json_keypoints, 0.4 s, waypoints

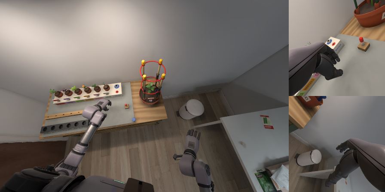R 281 -314 171, 24 -51 -83, 97 11 21, 96, tips 15 -12 123, 26 105 124, 5 106 125, -16 106 122, -40 102 103. L 382 373 115, 0 1 -100, -100 0 0, 26, tips 15 -26 124, 22 -67 125, 5 -67 126, -11 -40 66, -27 -38 60. Base. Camera 217 14 924, 39 9 -92, 23 -97 0
{"right": {"points": [252.5, -252.6, 270.1, 225.0, -320.0, 158.4, 337.6, -307.2, 183.3], "thumb": [15.0, -12.1, 123.1], "index": [25.9, 105.4, 124.4], "middle": [5.0, 106.3, 125.3], "ring": [-16.1, 106.2, 121.7], "little": [-39.7, 102.0, 103.2]}, "left": {"points": [382.3, 372.6, 235.5, 359.3, 373.1, 115.5, 405.4, 373.2, 115.5], "thumb": [14.9, -26.2, 124.5], "index": [22.3, -67.3, 125.3], "middle": [5.0, -67.3, 125.5], "ring": [-11.3, -39.9, 65.8], "little": [-27.0, -37.6, 59.6]}, "base": [0.0, 0.0, 0.000]}

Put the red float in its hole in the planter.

{"right": {"points": [252.0, -252.8, 270.2, 224.4, -320.2, 158.6, 337.0, -307.4, 183.3]}, "left": {"points": [381.3, 372.6, 235.2, 358.4, 373.0, 115.2, 404.3, 373.2, 115.2], "thumb": [15.0, -26.0, 124.5], "index": [22.7, -67.4, 125.3], "middle": [5.0, -67.6, 125.8], "ring": [-11.4, -39.9, 65.8], "little": [-27.3, -37.4, 59.0]}, "base": [20.0, -71.2, -0.132]}
